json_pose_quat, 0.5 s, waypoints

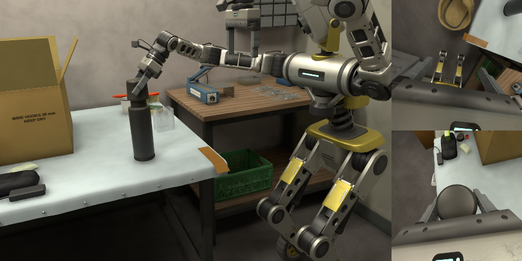R 674 -280 269, 67 -6 -74, -9 -100 -1, 77. L 404 -6 394, 0 0 -100, 0 -100 0, 110. Camera 974 788 500, -42 -84 -34, -88 46 -5
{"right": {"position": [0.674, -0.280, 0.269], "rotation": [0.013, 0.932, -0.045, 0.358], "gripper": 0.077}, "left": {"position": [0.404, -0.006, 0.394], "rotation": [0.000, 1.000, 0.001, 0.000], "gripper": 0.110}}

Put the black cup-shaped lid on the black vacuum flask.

{"right": {"position": [0.674, -0.280, 0.247], "gripper": 0.067}}
